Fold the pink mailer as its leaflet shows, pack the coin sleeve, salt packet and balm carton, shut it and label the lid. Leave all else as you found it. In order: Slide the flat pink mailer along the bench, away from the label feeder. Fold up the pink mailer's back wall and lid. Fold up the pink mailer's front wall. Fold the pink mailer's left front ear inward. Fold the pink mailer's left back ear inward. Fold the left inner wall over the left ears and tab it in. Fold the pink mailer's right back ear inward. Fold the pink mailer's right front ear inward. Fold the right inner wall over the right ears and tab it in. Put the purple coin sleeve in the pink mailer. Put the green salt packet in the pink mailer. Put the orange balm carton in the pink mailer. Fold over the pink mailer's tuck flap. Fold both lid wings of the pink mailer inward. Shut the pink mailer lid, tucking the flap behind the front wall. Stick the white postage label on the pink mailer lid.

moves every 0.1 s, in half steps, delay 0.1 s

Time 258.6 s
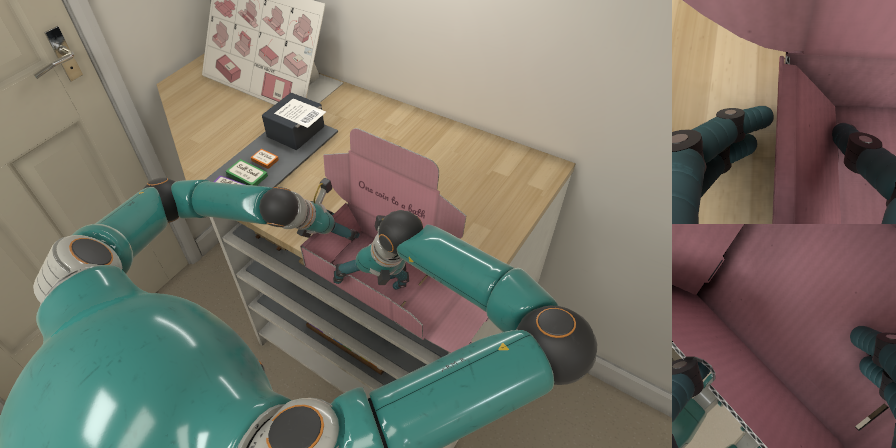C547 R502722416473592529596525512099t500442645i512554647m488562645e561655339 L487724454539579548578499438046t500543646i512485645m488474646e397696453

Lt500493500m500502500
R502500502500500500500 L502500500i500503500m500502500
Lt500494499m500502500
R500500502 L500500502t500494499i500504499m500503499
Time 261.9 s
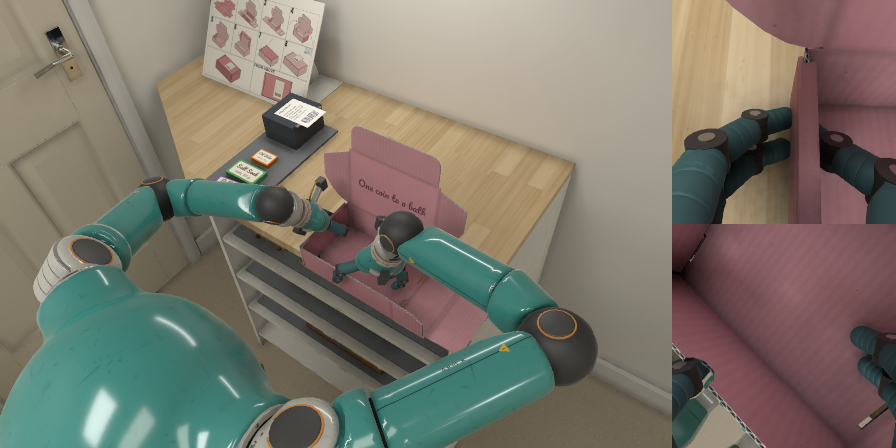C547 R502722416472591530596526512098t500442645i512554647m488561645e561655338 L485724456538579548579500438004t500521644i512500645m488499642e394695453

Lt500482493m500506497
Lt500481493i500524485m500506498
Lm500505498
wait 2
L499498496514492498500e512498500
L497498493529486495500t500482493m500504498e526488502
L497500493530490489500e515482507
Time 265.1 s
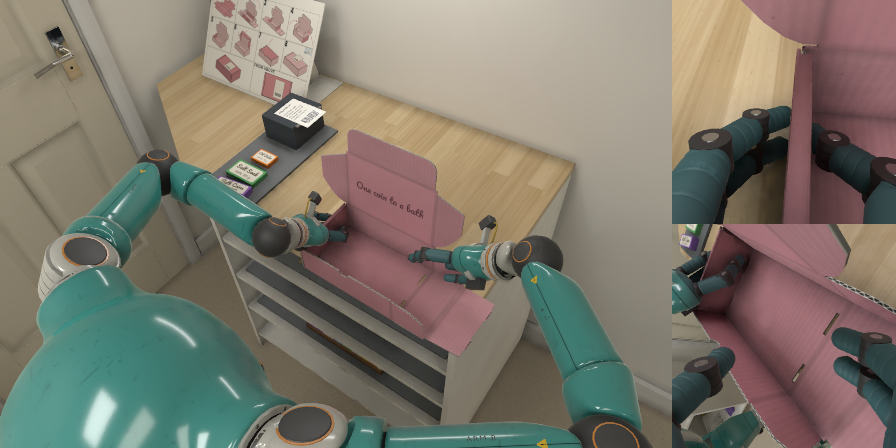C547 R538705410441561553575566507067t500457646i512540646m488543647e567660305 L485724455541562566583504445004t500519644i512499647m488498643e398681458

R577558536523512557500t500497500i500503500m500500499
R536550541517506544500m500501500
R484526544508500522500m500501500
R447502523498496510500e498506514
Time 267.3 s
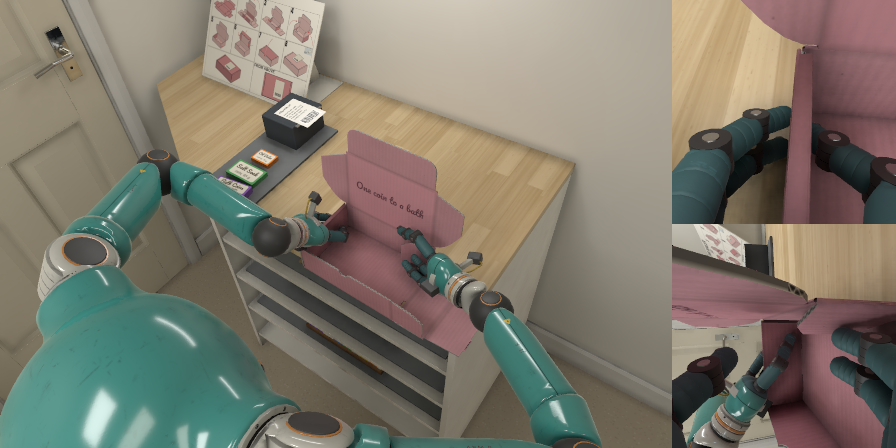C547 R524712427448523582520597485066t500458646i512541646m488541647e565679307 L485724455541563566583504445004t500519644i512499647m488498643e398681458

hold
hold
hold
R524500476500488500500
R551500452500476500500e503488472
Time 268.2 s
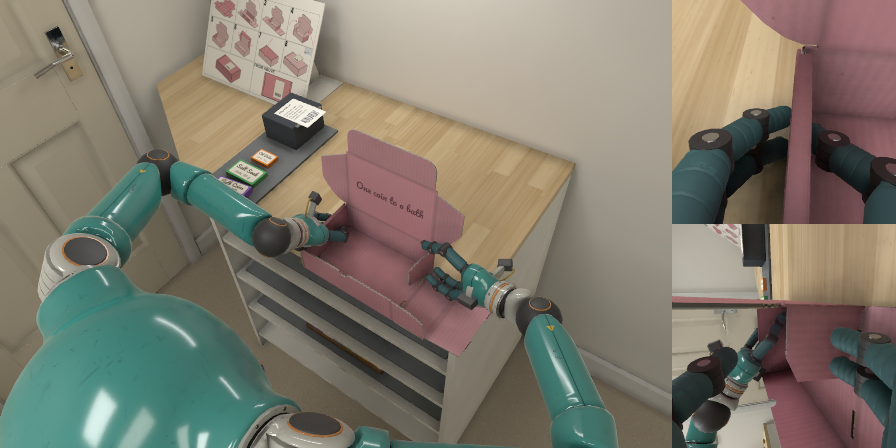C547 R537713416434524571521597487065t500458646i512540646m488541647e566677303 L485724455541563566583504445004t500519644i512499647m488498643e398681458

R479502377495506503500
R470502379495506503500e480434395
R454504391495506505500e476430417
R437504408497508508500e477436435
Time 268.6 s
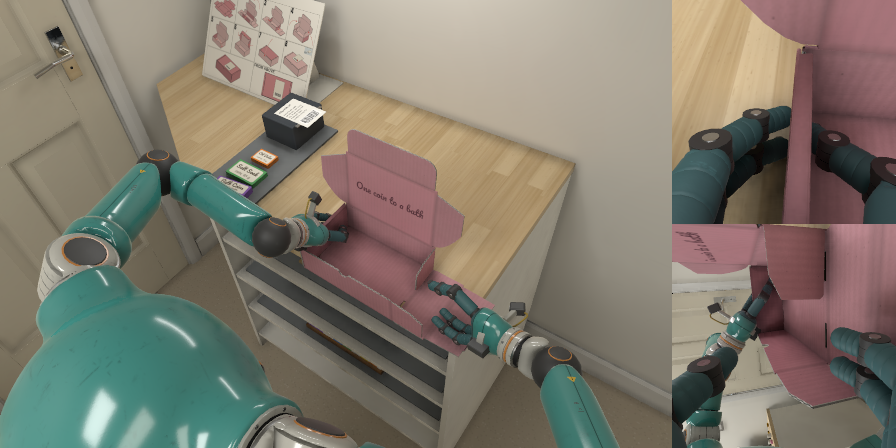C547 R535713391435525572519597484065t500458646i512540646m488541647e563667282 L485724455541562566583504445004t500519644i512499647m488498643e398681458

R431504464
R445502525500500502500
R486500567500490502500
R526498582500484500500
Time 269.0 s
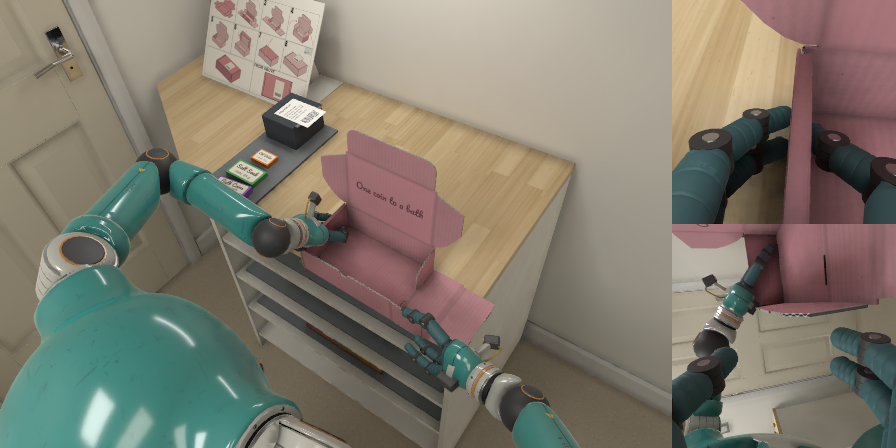C547 R521713382437523574515597482065t500458646i512540646m488541647e560661275 L485724455541562567583504445004t500519644i512499647m488498643e398680458

R525498588500478500500i500501500
R503500588500474500500
R478500577500470500500
R463500561500470500500
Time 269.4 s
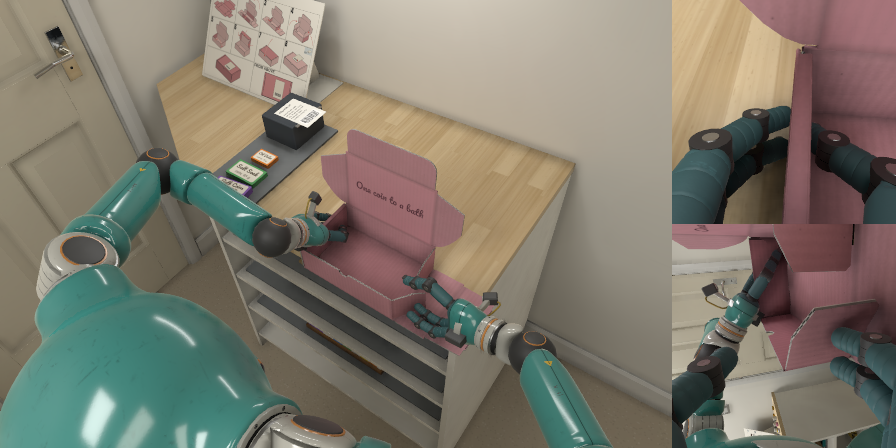C547 R524713400426523563517597484066t500458646i512541646m488541647e565673293 L485724455541563567583504445004t500519644i512499647m488498643e398680458

R456500541500472500500e503516578
R453500524500476498500m500499500
R458500511500482500500
R467500502500486500500
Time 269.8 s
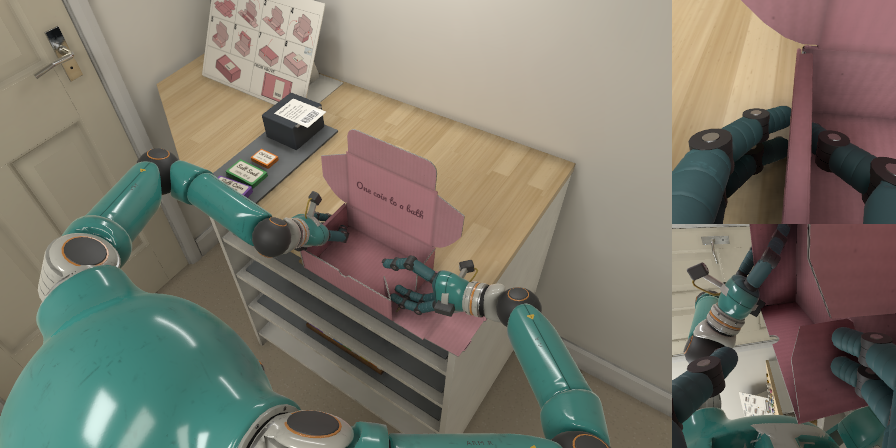C547 R515713409414523546520597488066t500458646i512541646m488542646e566678310 L485724455541563566583504445004t500519644i512499647m488498643e398680458

R482502499
R498502498
R531502485500510500500
R558502469500520500500m500499500
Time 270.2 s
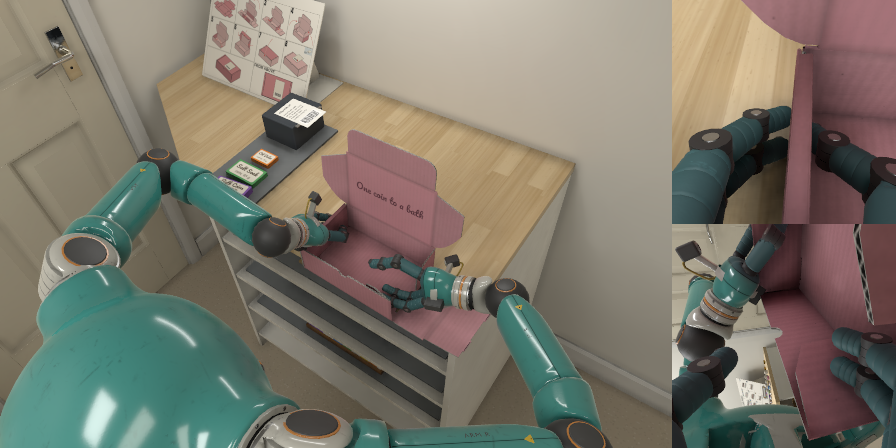C547 R510713408412523540521597490066t500458646i512541646m488541646e565679313 L485724455541562566583504444004t500519644i512499647m488498643e398680458

R568502449500528502500
R561502442500532502500
R537502462500522500500
hold
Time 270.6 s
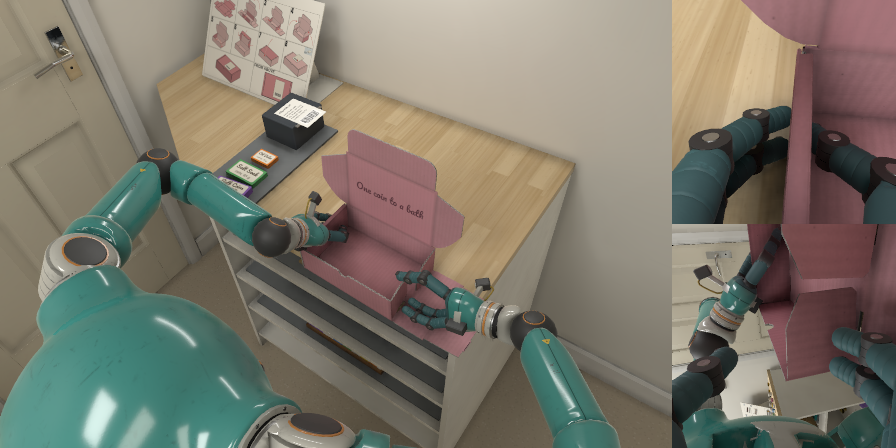C547 R523713399421523557518597486066t500458646i512541646m488541646e566674296 L485724455541563566583504444004t500519644i512499647m488498643e398680458

R502502502m500501500
hold
hold
hold
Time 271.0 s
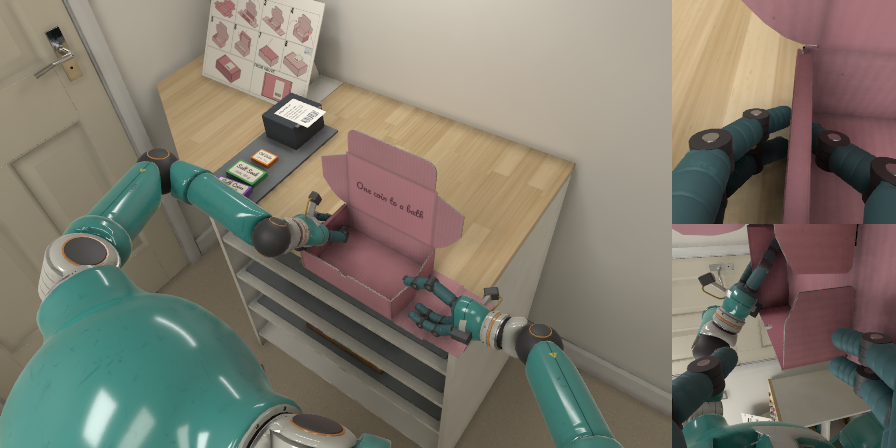C547 R525713397423523559518597485066t500458646i512541646m488541646e565673293 L485724455541563566583504444004t500519644i512499647m488498643e398680458

R509500469483522507500
R519502438463546514500e484420416
R521508428457556515500e477402413
R521520437459556515500e471414434
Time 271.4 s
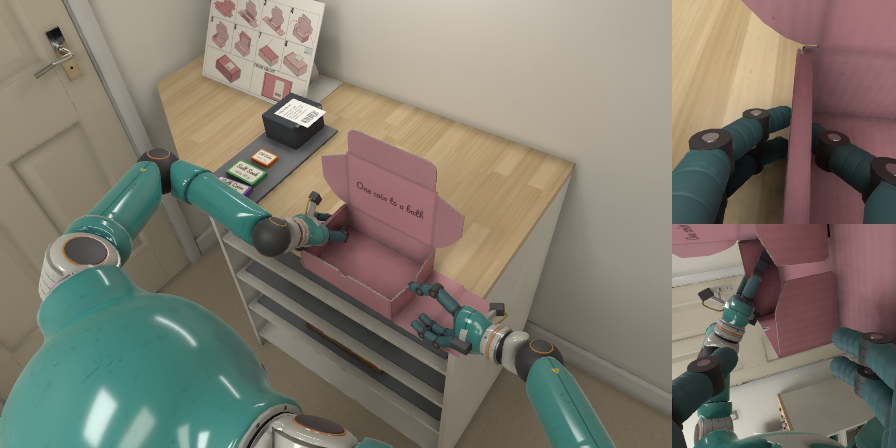C547 R527713391432528568509595470066t500458646i512541646m488541646e564665284 L485724455541563566583504444004t500519644i512499647m488498643e398680458

R527536448460556518500
R534548457460556518500
R539558464460556518500
R541560475463552516500
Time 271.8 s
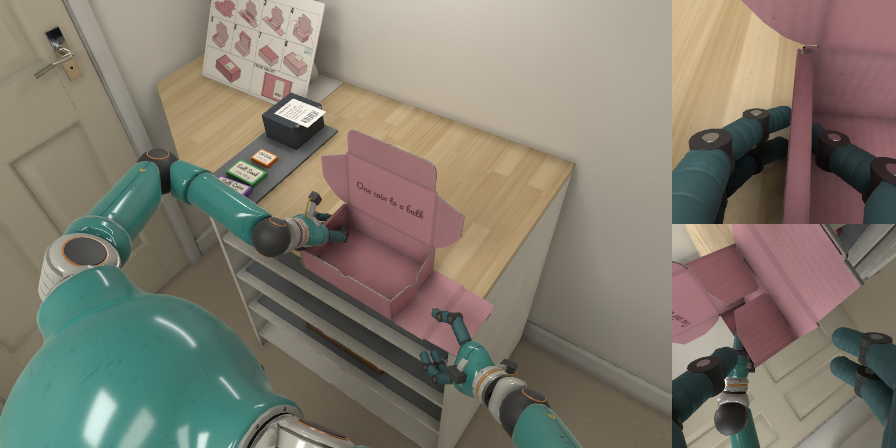C547 R534720379460544580480581446066t500458646i512541646m488541646e558650272 L485724455541563566583504444004t500519644i512499647m488498643e398680458

R536540504476532508500
R528512535491512503500
R526494547500504502500
R527476533496512513500
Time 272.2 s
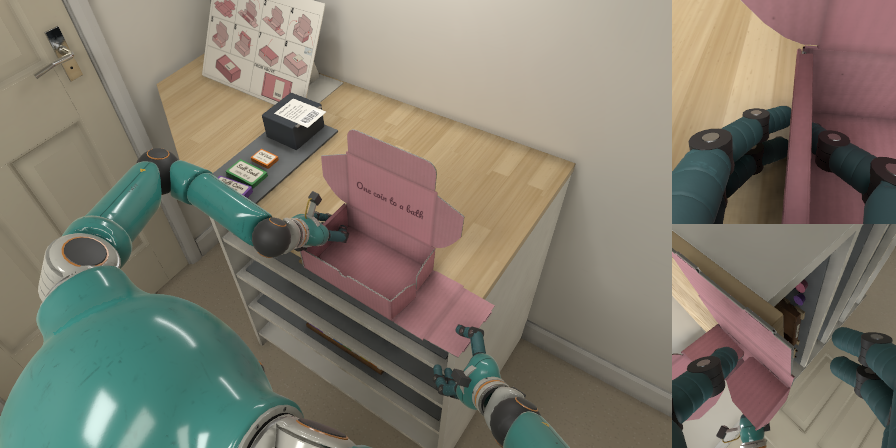C547 R542729379477556580459569440066t500458646i512541646m488541646e559650273 L485724455541562566583504445004t500519644i512499647m488498643e398680458

R524456514491526529500
R522440514494532535500
R520436524498532536500m500498500
R509450528500522522500
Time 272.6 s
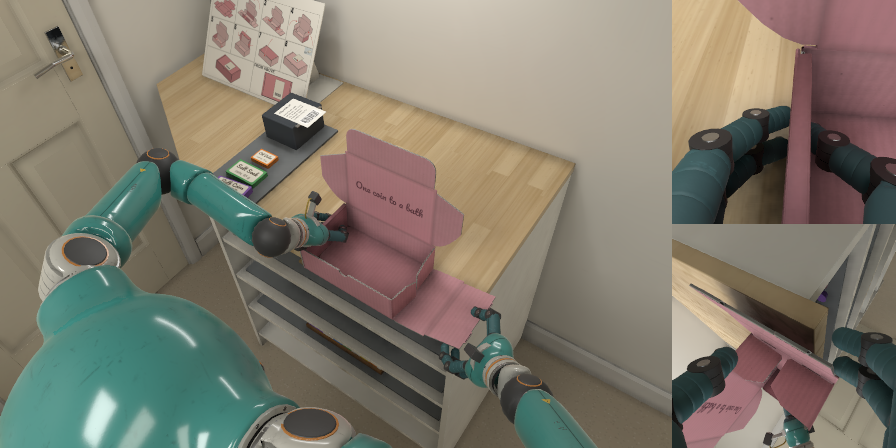C547 R547720384480555581440558446067t500458646i512541646m488544647e558645275 L484724455541562567583504445004t500519644i512498647m488498643e398680458

R500468526503510507500m500495500
R492478523504504499500
R490482525505502497500m500494500
R490482523503500496500m500495500
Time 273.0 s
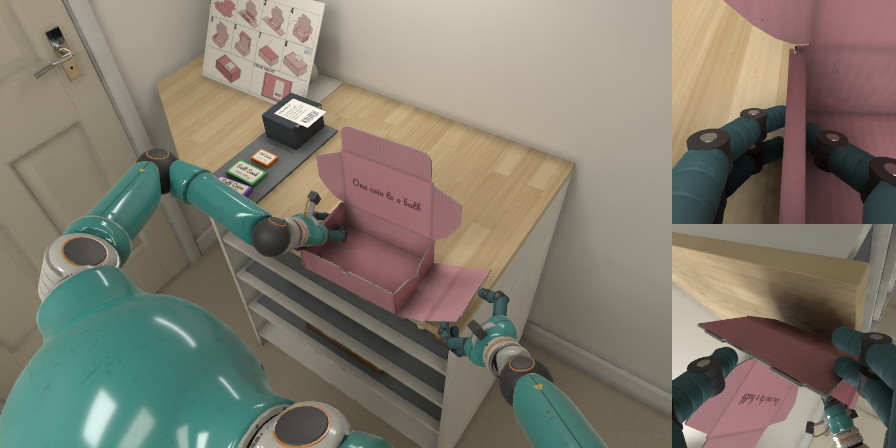C547 R547712389484551584430554454067t500458646i512541646m488543646e558643275 L484724456540563567584504445004t500518644i512497648m488497643e398680458

R490480523503502494500
R473484536504500487500m500496500e511474544
R450494554507494473500
R441506561508492465500m500498500
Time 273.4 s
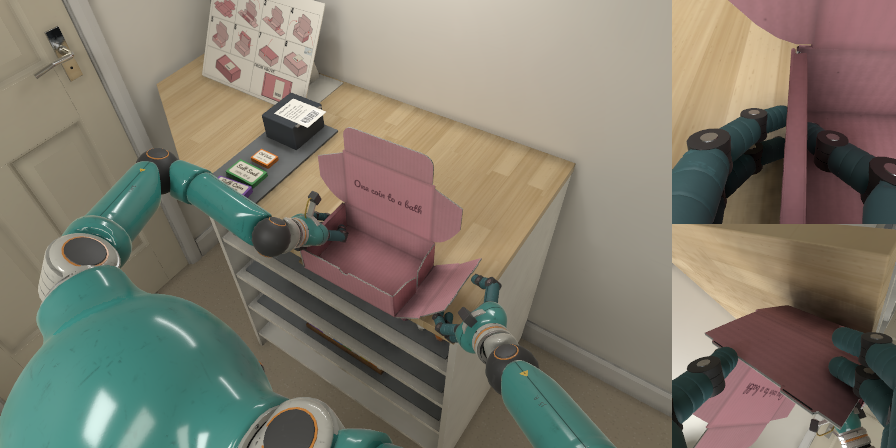C547 R544708394487550586433559456065t500458646i512541646m488539646e560640281 L484724455541563567583504445004t500518644i512497648m488497643e398680458

R446520552508492467500
R461516538506490465500m500503501e511504575
R474510524501484460500m500505501e506498548
R481502515495480457500m500505501e500492533
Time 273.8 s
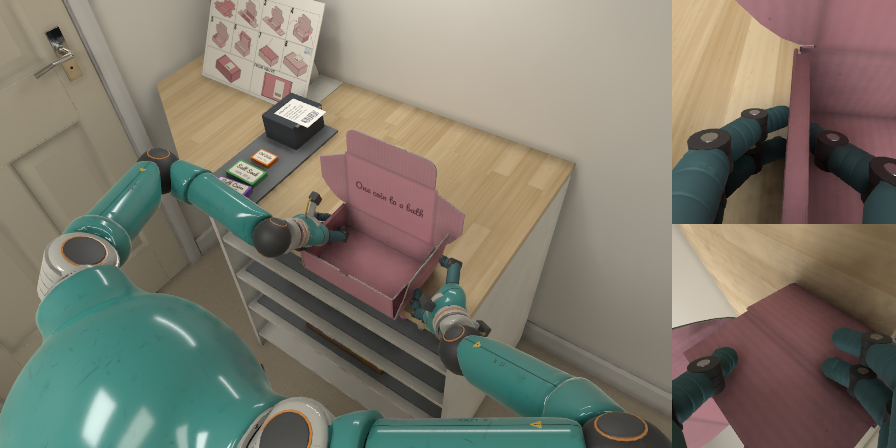C547 R533710405493547588454577455063t500458646i512541646m488536646e564638299 L485724455541563567583504445004t500518644i512498647m488497643e399680458

R483498513495480457500m500505501e499486530
R483502513495480457500m500504500e498486534
R483502513495478457500m500502500e496488536
R487504514495484459500m500500499e497488538
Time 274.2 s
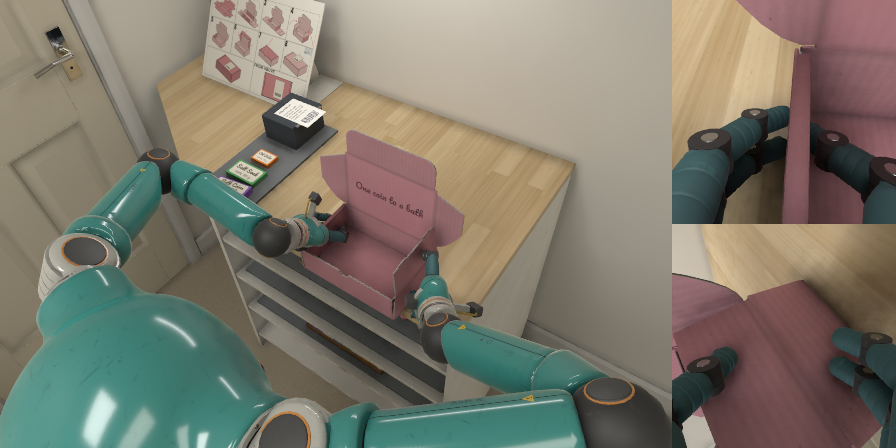C547 R529710408497552586488585448066t500458646i512541646m488541647e563636307 L485724455541562567583504445004t500518644i512498647m488497643e399680458

R493506517494492462500e493486552
R497508520492498464500e492484557
R499508518490500464500e490488559
R500512522491496456500e486490571
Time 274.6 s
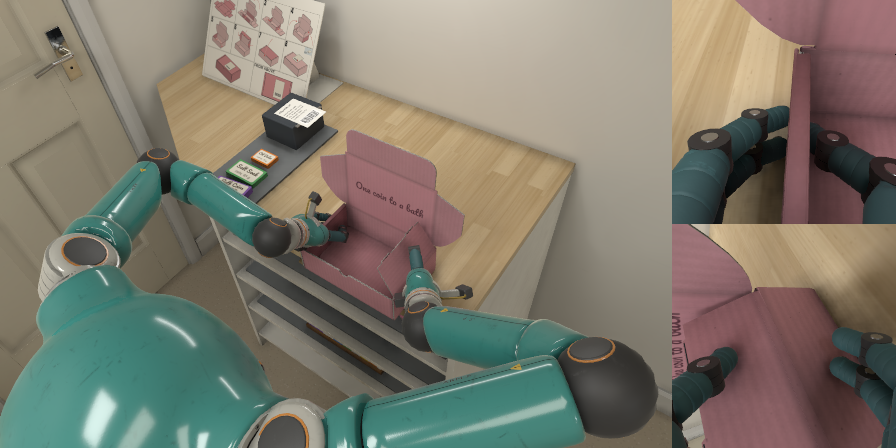C547 R528711411506555583517581445066t500458645i512541646m488541646e562633317 L485724455541563566583504445004t500518644i512498647m488497643e399680458

R499518528491492446500e481498586
R498524532488486439500e474504593 L496524499509500497500
R496526534484478440500e476506577
R498520526485480457500e486508546
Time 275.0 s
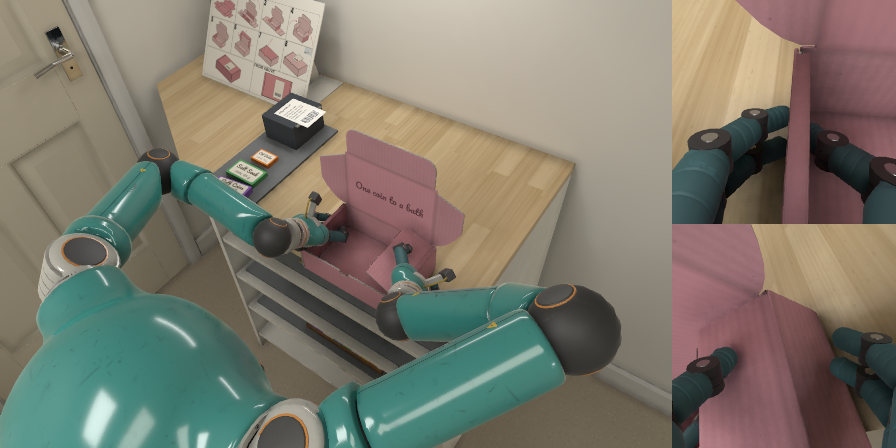C547 R528714416522555580549565442066t500458645i512541646m488541646e558632333 L485724455540563567583504445004t500519644i512498647m488497643e399680458

R500510512493490481500
hold
hold
R502504502496498501500i500499500m500499500
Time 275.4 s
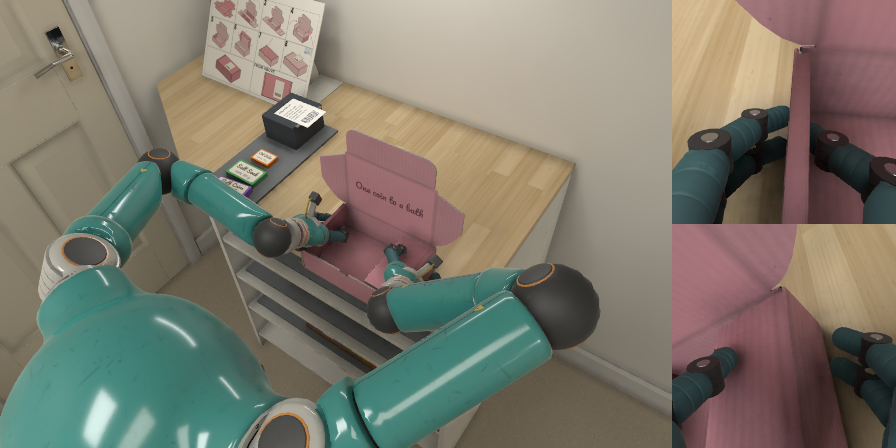C547 R527716419526555579566550444066t500458645i512541646m488541646e556633339 L485724455541563567583504445004t500518644i512498647m488497643e399680458

R507514509475484504500i500495500m500495500e496474485 Lt500482491i500520488m500510495
R507518517459470505500e493462481 Lt500480491m500512495
R503508517473478503500i500495500m500495500e496480489
R498500512494494499500i500495500m500495500e500504502 Li500520489
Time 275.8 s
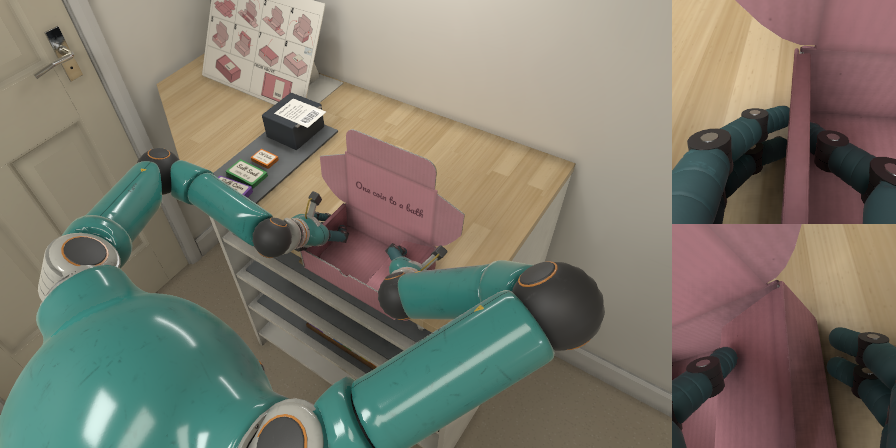C547 R528718420516568572571542444063t500458645i512538646m488538646e556629336 L485724455540562567584505445004t500519644i512498647m488497643e399680458

R499504508499502492500i500495500m500495500e495506517
R499506508496502487500i500495500m500495500e487498528
R501510506491500484500i500495500m500499500
R501516506485500483500i500495500m500501500
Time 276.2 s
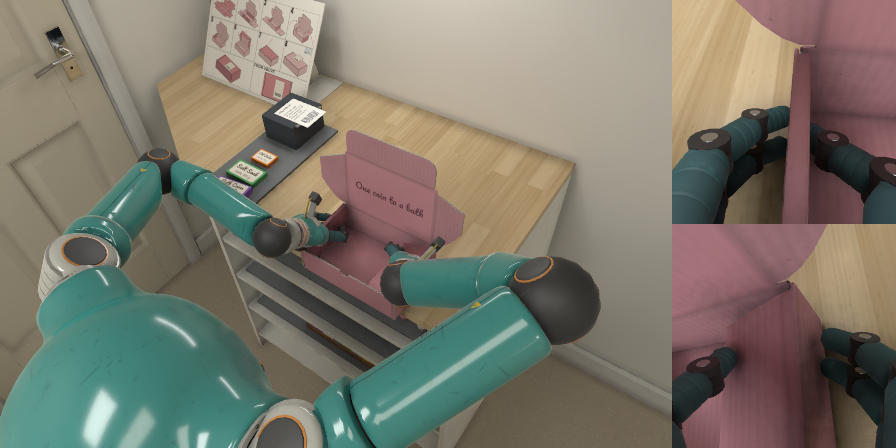C547 R528719422518570569574536444058t500458645i512533646m488534646e555629339 L485724455540562567584505445003t500519644i512498647m488498644e399680458

R503520505483500483500i500495500
R506520503484500485500i500495500
R506518501486498489500i500495500
R506514501487498494500i500495500
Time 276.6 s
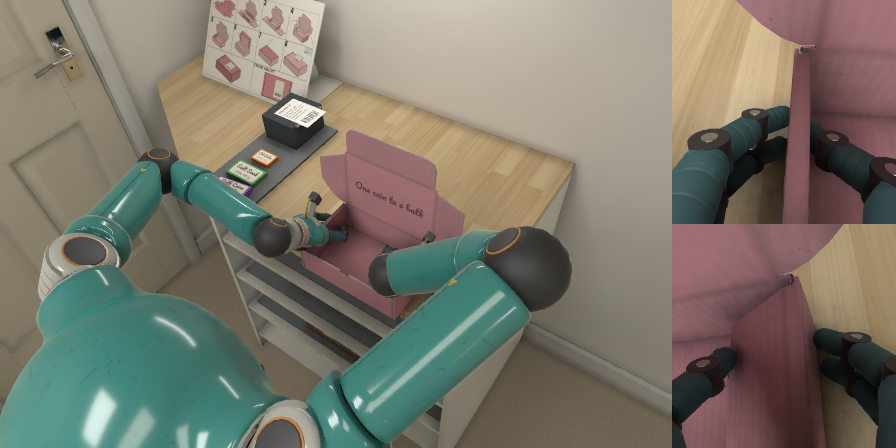C547 R528722422526574561578521441056t500457645i512528646m488534646e549626347 L485724455540563567584505445003t500519644i512498647m488498644e399680458

R504510501487500494500i500495500
R504510501487500492500i500495500
R504508501488500490500i500495500
R504508499490500488500t500501500i500499500
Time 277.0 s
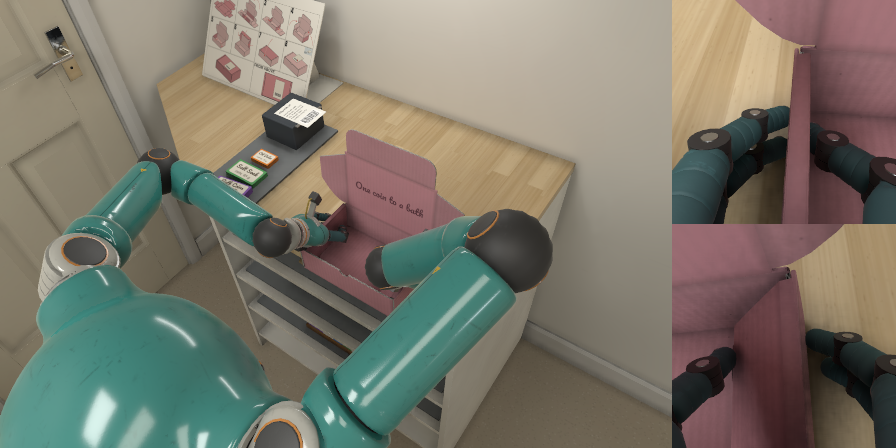C547 R529724422530578555579511440053t500457645i512522647m488534646e545623352 L485724455540563567584505445003t500519644i512498647m488498644e399680458

R507506497492500490500t500511499i500495498m500493499
R509504495495500495500t500521497i500488496m500486498
R509502495496500497500t500521496i500487495m500486497
R509502495498500498500t500520495i500486496m500485497
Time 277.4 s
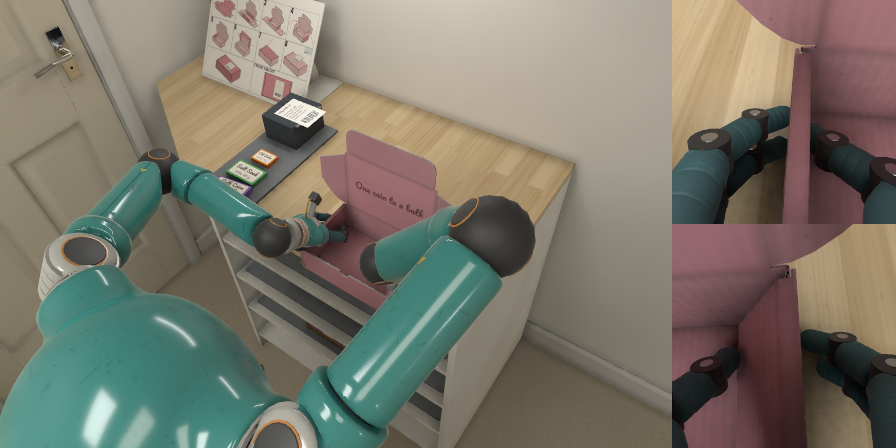C547 R530725421535579550580503440042t500464645i512517645m488528645e541621355 L485724455541562567583504445003t500519644i512498647m488498644e399680458

R507500497t500516496i500484495m500487497
Rt500513497i500486496m500492499
Rt500514496i500485495m500494499
Rt500517495i500484494m500495499
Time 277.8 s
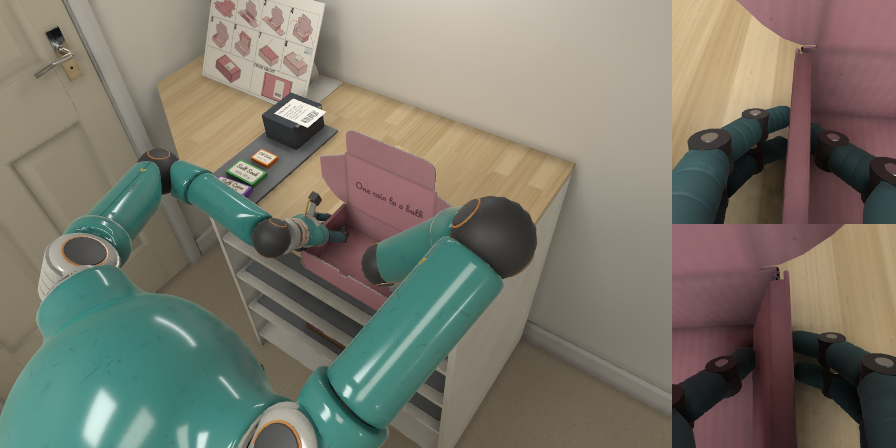C547 R531725420535579549580502440022t500473644i512511645m488513642e541621354 L485724455541562567583504445003t500519644i512498647m488498644e399680458

Rt500521493i500481493m500492498
Rt500522493i500481492
Ri500480492m500492498
Rt500521493i500479491m500492497
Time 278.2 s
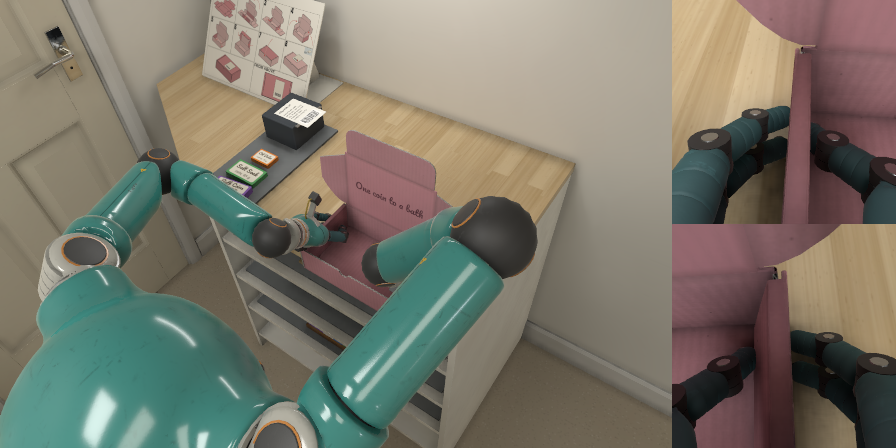C547 R531725420536579549580502440018t500475644i512510645m488511643e541621354 L485724455541562567583504445003t500519644i512498647m488498644e399680458

Rt500519493i500479491m500491497
Rt500517494i500479491m500491497
R495500503500498500500i500479491m500490497
R496500501t500514495
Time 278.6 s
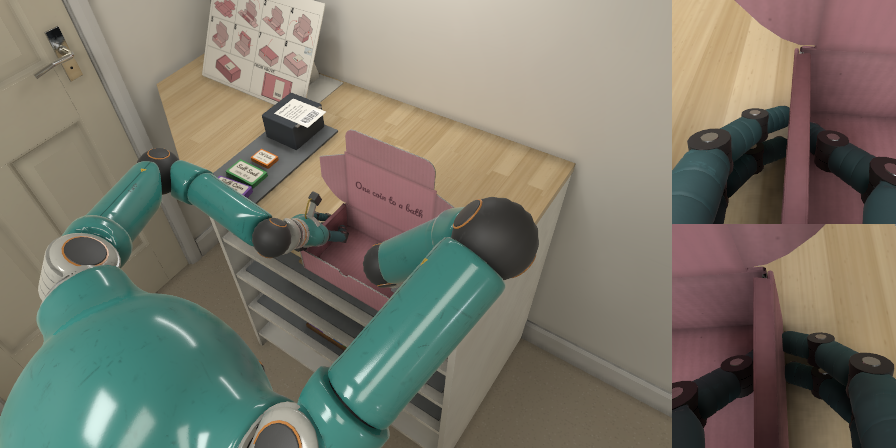C547 R532725420536579549579501439004t500484642i512505645m488506642e542621354 L485724455541562567583504445003t500519644i512498647m488498644e399680458

R498500500t500515494i500479490m500490496
R500500500
R502500500
R502500498
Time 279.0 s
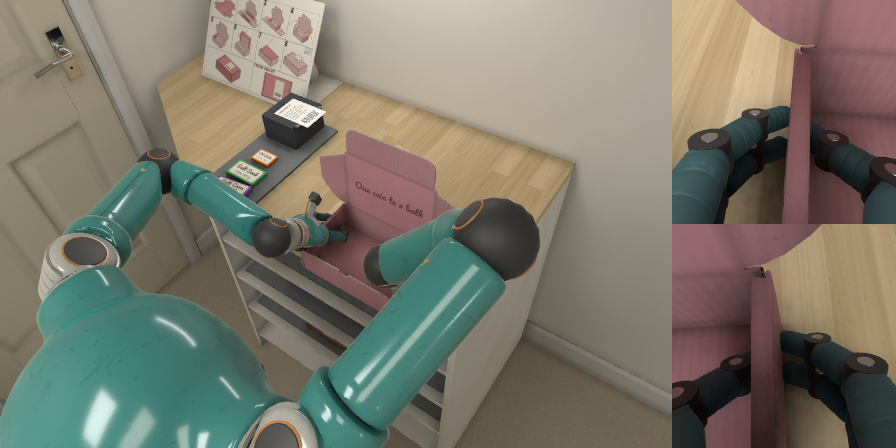C547 R533725419536579549580501440004t500483644i512503645m488504642e542621354 L485724455541562567583504445003t500519644i512498647m488498644e399680458

R505502497
R504502499
hold
hold
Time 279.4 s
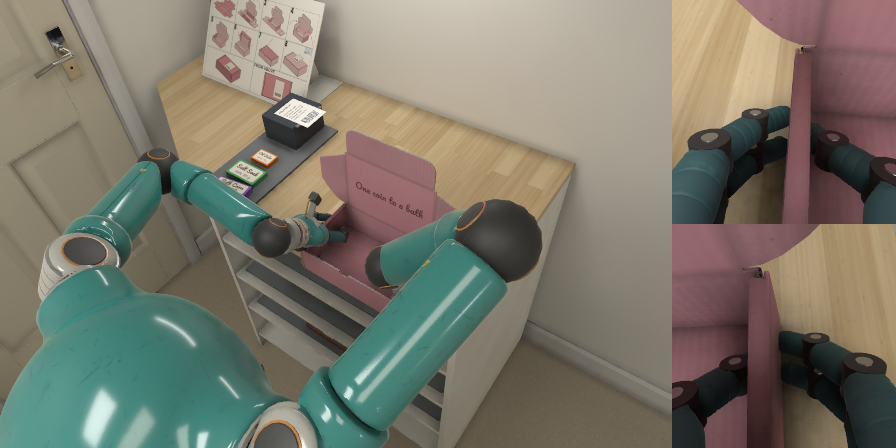C547 R533725419536579550580502440004t500482644i512502645m488503642e542621353 L485724455541562567583504445003t500519644i512498647m488498644e399680458

R498500498506506487500m500494497
R495498495513512474500e495534532
R496502497519510475500t500516493i500482490m500495497 Lt500481492i500519490m500510495
R498506500521504481500e509548520
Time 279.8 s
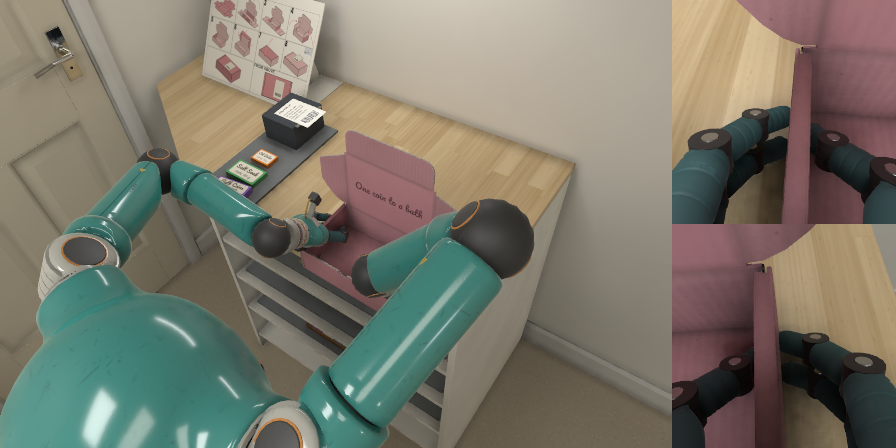C547 R532724418547571552576496436004t500482644i512502646m488503642e542624356 L485724455541562567583504444003t500519644i512499647m488498644e399680458

R498510500517500487500t500515494e514546511
R500514500510500492500t500512495i500483490m500496498e513540506
R500520500510500492500t500514495i500482490m500495498e506536513
R500524500t500516493i500485492m500496499 Lt500482492i500518490m500509495
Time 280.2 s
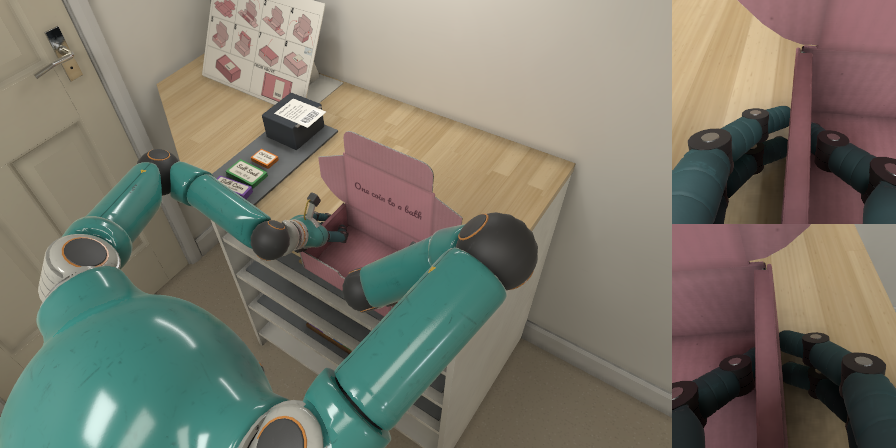C547 R532724418551564557576497435004t500482644i512503646m488504642e544631358 L485723455542560568583504445003t500519644i512499647m488498644e399681458

R502528500t500517493i500483492m500494499 L497530504
Rm500494498
hold
hold
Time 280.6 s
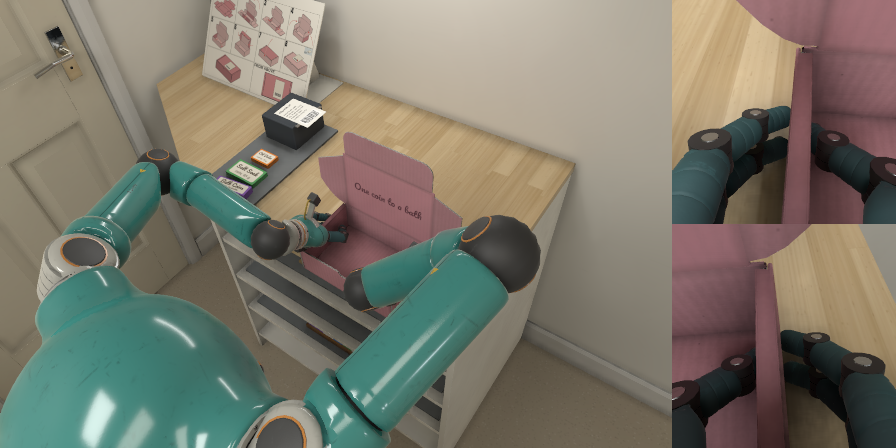C547 R532725418550565557576499435004t500483644i512504647m488505643e545632357 L485723455542561567583504445004t500519644i512499647m488498644e398680458

hold
R502516500505500495500t500514494i500484492m500495498 L498514502504500501500t500484493i500517491m500508496
R502508500502500502500i500485492 L500504500500500500500t500485494i500516492m500507497
R507504507t500512495i500485493m500496499 L505500505t500486494i500515492m500506497
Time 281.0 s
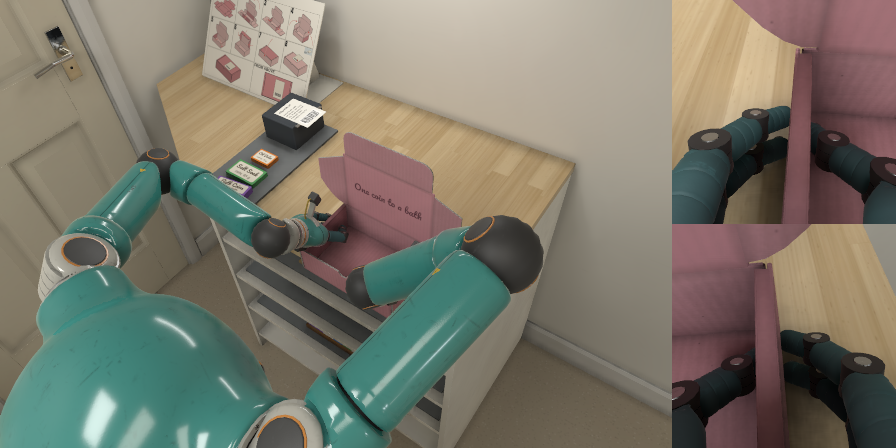C547 R532725419548568556576500435004t500483644i512504647m488505643e545631356 L485724455541562566583504444004t500519644i512498647m488498644e398680458

R512502514505500495500i500486493 L510500514t500487495
R518504525i500487494m500497499 L518502523t500492497i500511495m500502499
R526506535503498496500t500511496 L523502532
R530506540 L526504535i500510495
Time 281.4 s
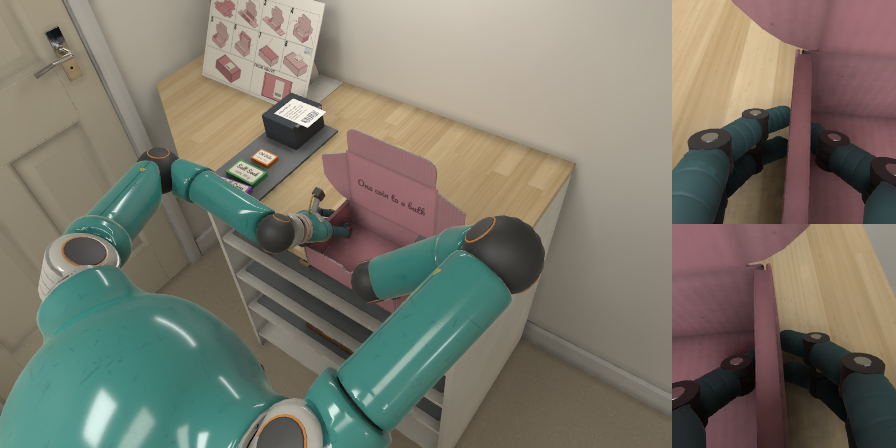C547 R535725422548567557576500435004t500483644i512504647m488505643e546631356 L487723459542562567583504445005t500520644i512498647m488497644e399680458

R528508539 L526504535502498500500
R523508530 L522504528
R517506521502498498500 L515502519t500490496i500512494m500504498
R508506512 L507502509t500491497i500511495m500503499
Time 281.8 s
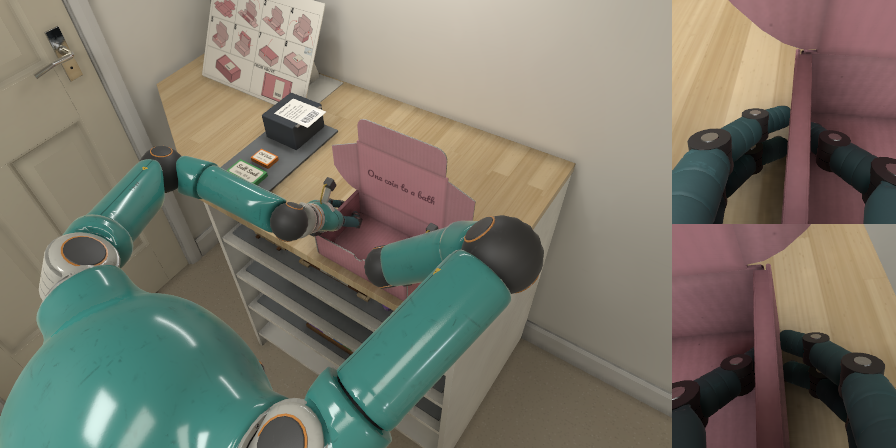C547 R540725429548567557576500436004t500483644i512503647m488505643e545632356 L492723465540562567584504445005t500520644i512498647m488497644e401679458

R503506507 Lt500492497i500510495
Lm500502499
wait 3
R502506500502500500500t500506498i500494498m500499500 L500502500t500496499i500505498m500501500
R502506500500500502500t500499500i500499500m500499500 L500500500500500500500t500499500i500501500m500501500
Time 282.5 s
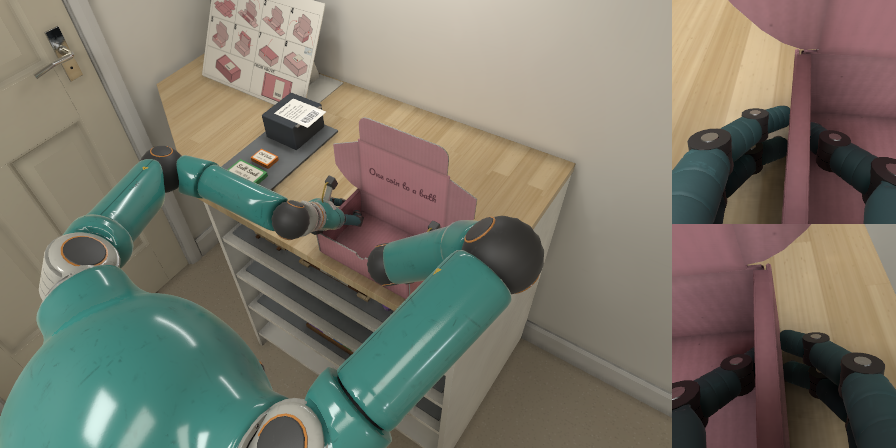C547 R541725430548567557577500436004t500483644i512503647m488505643e546632356 L493723466541562567584504445005t500520644i512498647m488497644e401679458

R502504500t500499500i500501500m500502500 Lt500501500i500498500m500498500
R502502500502500500500t500498500i500503500m500503500 L500498500t500503500i500497500m500497500
R500494500t500497500i500504500m500504500 L500490500t500504500i500496500m500496500
R498482498t500492500i500512499m500511501 L500480500t500509500i500489499m500487501
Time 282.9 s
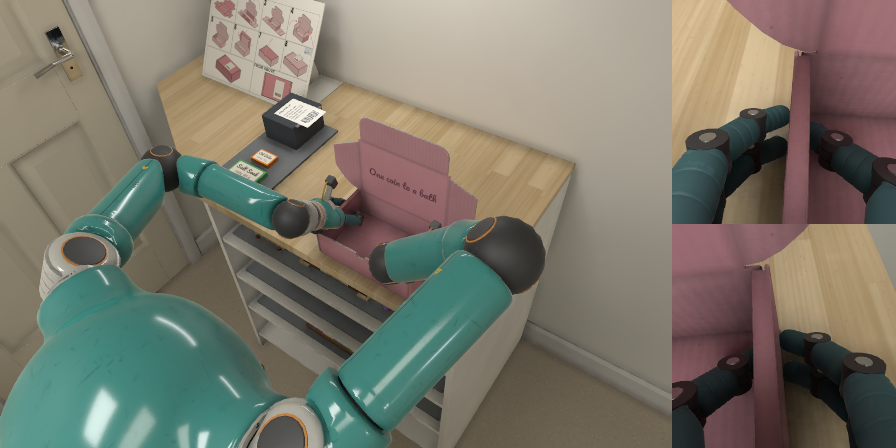C547 R541725430547568557577501436008t500480645i512505647m488507643e546632356 L493723466540563567584504445009t500522645i512496648m488496644e401679458

R495456493t500483500i500521499m500520502 L495456493t500517500i500480499m500478502
R492432486t500487501m500519503 L488434488t500523500i500474499m500471502
R492420474t500494501i500516500m500514502 L476420484t500526500i500471500m500472502
R496424465502502502500t500502500 L464426486498500502500t500525500i500466500m500468500
